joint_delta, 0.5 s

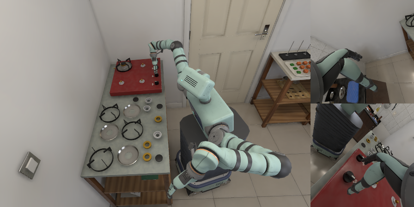R joints 55 127 -94 67 -49 114 6, 215 -653 135, 0 -1 -100, 29 96 -1, 81, tips 12 -9 103, 20 87 105, 5 88 106. L joints 62 133 -19 106 144 -94 59, 400 426 385, 0 0 -100, -97 -25 0, 81, tips 13 10 103, 18 -89 104, 3 -90 105. Torso joints 156. Base. Camera 489 643 1118, -12 -67 -73, -96 27 -9

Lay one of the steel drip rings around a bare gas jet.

R501511535525496493544486t500513501i500491500m500493500 B500500500
